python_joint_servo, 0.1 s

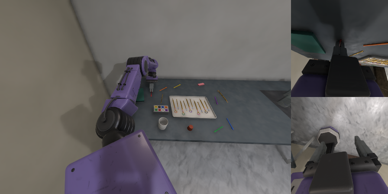R joints 170 -17 -22 117 42 -72 -11, 415 -322 1025, 0 0 -100, 0 -100 0, 94. L joints 114 50 -7 47 29 -106 48, 414 589 817, -25 -43 -87, 87 -50 0, 4. Torso joints 686. Base. Head 63 48. Camera 87 70 1401, 31 60 -74, 89 -46 0
right.servo_j([2.960, -0.293, -0.385, 2.048, 0.736, -1.251, -0.197])
right.gripper.move(0.094)
left.servo_j([1.983, 0.873, -0.125, 0.825, 0.509, -1.849, 0.842])
left.gripper.move(0.004)
torso.move(0.686)
base.move(0.000, 0.000, 0.000)
head.move(1.091, 0.832)

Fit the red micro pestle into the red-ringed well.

left.servo_j([2.001, 0.873, -0.133, 0.835, 0.505, -1.852, 0.847])
left.gripper.move(0.000)
